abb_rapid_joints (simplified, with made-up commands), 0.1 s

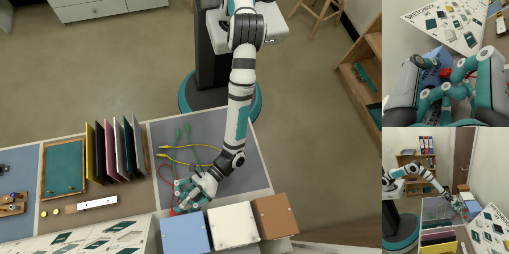R joints 16 59 82 -130 59 -28, 779 -372 93, 54 -84 -7, -3 7 -100, 36, tips 0 -32 148, 26 -8 108, 13 19 148, -10 20 147, 20 7 93. Torso joints 554. Base. Camera 860 -324 927, -40 4 -91, 19 98 -4
MoveAbsJ [15.6,59.5,82.5,-129.7,58.7,-27.5], v10, fine, tool0;
g_MoveTo 35.9;
Set_thumb [0.0,-32.0,148.0];
Set_index [25.6,-8.3,108.2];
Set_middle [12.6,19.5,148.3];
Set_ring [-10.5,20.1,146.6];
Set_little [20.4,6.8,92.8];
Set_torso [554.4];
Set_base [0.0,0.0,0.0];

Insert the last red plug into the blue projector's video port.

MoveAbsJ [15.5,59.8,81.9,-129.5,58.8,-27.6], v30, fine, tool0;
g_MoveTo 39.3;
Set_thumb [0.0,-31.7,148.2];
Set_index [25.8,-8.2,108.6];
Set_middle [13.1,19.7,148.2];
Set_ring [-20.5,18.1,149.6];
Set_little [20.3,6.4,92.6];
Set_base [0.1,0.0,0.0];
